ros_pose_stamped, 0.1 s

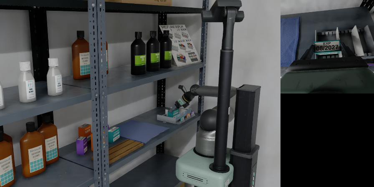R 500 -455 943, 71 0 -71, 0 -100 0, 89. Base. Camera -510 1388 1554, 56 -79 -23, -82 -58 0
pose: {position: {x: 0.4995, y: -0.4553, z: 0.9429}, orientation: {x: 0.924, y: 0.000, z: 0.383, w: 0.002}}
gripper: {position: 0.0890}
base: {forward: 0.0000, left: 0.0000, turn_left: 0.000}

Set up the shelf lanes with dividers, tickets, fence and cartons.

pose: {position: {x: 0.4988, y: -0.4551, z: 0.9328}, orientation: {x: 0.924, y: -0.001, z: 0.381, w: 0.001}}
gripper: {position: 0.0815}
base: {forward: 0.0000, left: -0.0001, turn_left: 0.000}
